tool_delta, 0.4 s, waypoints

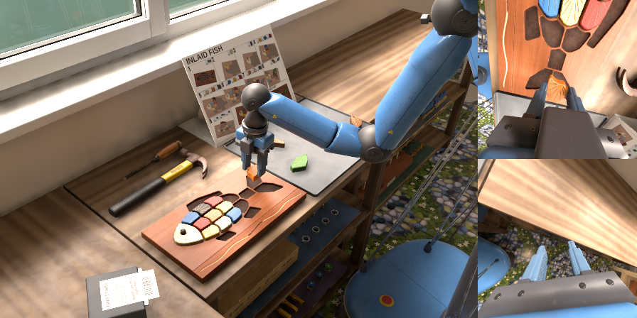R 666 676 1548, -19 88 44, 16 -42 89, 42. L 52 801 1051, 1 100 2, -81 0 59, 40. Base. Camera 876, 1 59 81, 100 -1 0

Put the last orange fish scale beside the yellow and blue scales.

R500500500 L589476512500501470494 B500500500
